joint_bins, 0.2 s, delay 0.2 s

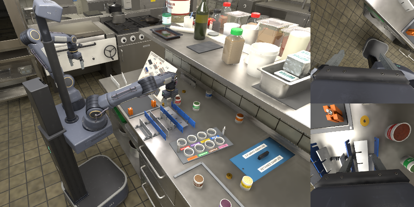R joints 32 55 41 69 -56 73 -59, 581 -325 87, 0 0 -100, 97 -26 0, 61. L joints 2 -15 -23 115 -25 71 -1, 259 401 254, 1 0 -100, 29 -96 0, 110. Torso joints 578. Base. Camera -381 -1156 1009, 57 58 -59, 71 -70 0

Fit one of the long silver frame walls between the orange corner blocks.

129 133 125 128 126 122 128 141 128 128 128 128 128 128 128 255 128 128 128 128
